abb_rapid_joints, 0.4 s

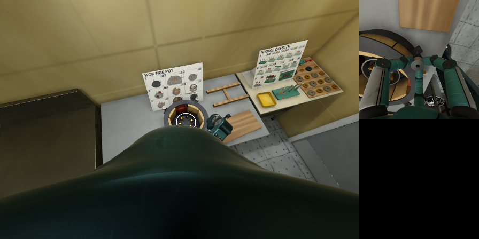R joints 44 0 105 26 -75 139, 361 -205 132, -1 1 -100, -100 5 1, 22, tips 0 -23 150, 15 9 150, -15 9 151. Torso joints 839. Base. Camera 89 -1 911, 41 -1 -91, -2 -100 0
MoveAbsJ [43.6,-0.3,104.8,25.8,-74.7,139.2], vmax, fine, tool0;
g_MoveTo 21.8;
Set_thumb [0.0,-22.8,150.0];
Set_index [14.9,8.6,149.8];
Set_middle [-15.3,8.8,151.1];
Set_torso [839.3];
Set_base [0.0,0.0,0.0];

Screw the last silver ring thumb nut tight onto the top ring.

MoveAbsJ [40.9,-1.8,106.6,17.7,-68.9,152.9], vmax, fine, tool0;
g_MoveTo 21.9;
Set_thumb [0.0,-24.0,150.0];
Set_index [15.8,9.5,149.7];
Set_middle [-16.2,9.8,151.0];
Set_base [0.1,0.0,0.0];
